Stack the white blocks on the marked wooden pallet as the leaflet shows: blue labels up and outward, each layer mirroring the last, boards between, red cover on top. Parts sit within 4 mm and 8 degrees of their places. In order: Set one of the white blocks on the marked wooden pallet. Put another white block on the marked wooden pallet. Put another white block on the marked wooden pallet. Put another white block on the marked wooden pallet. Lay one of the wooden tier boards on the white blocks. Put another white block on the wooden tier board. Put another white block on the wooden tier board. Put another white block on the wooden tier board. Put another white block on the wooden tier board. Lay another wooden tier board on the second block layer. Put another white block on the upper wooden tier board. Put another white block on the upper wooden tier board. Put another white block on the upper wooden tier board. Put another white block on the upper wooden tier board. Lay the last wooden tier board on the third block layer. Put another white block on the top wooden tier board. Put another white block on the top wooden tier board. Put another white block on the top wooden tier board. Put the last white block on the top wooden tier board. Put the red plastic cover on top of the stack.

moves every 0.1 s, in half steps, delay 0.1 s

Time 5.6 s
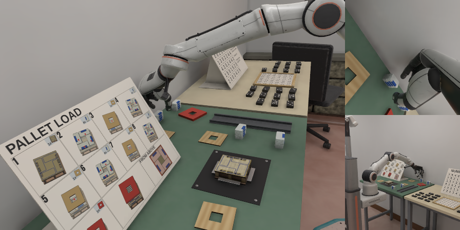C525 R474606494518585549408497539028t521532677i521601678m509562606r486557594l470555585e593525432

hold
hold
hold
hold
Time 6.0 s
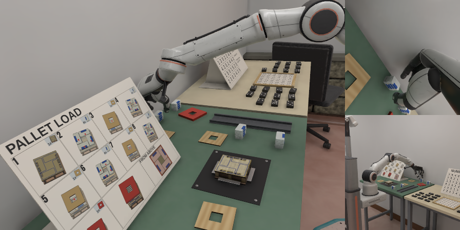C525 R473607494517585550408496539028t521532677i521601678m509562606r486557594l470555585e593525432

R502496501
R504494501
hold
hold
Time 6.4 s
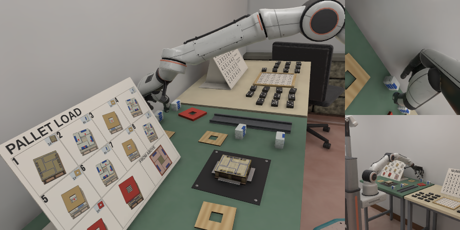C525 R473606495517585550408496539028t521532677i521601678m509562606r486557594l470555585e593525432

R502498501
hold
R501504503
R497516508
R494528511
R494532511503500499500
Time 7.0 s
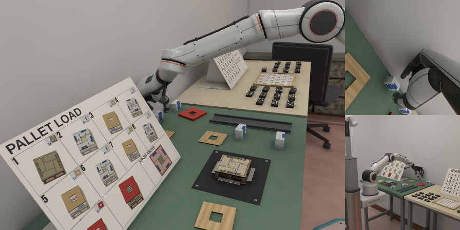C525 R472609496517585550408496539028t521532677i521601678m509562606r486557594l470555585e592528433

R495528509
R499526504
R502522501
R502516501i500501500
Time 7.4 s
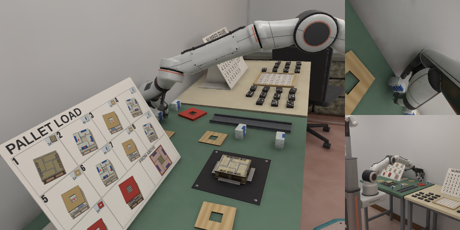C525 R471615497518584551408496539028t521532677i521600678m509562606r486557594l470555585e590533433

R502512501
hold
Ri500502500
R504502501
Rt501500500
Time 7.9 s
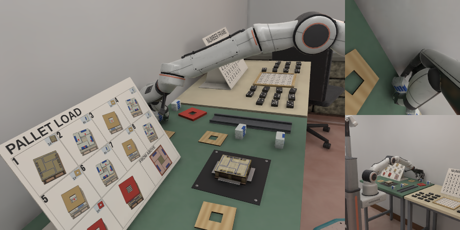C525 R471617497517584551408495539028t521532676i522600678m509562606r486557594l470555585e590533433

hold
Rt501504500i500497500
Rt501505500i500496500
Ri500496500
Rt501505500i500496500
Rt501504500i500496500
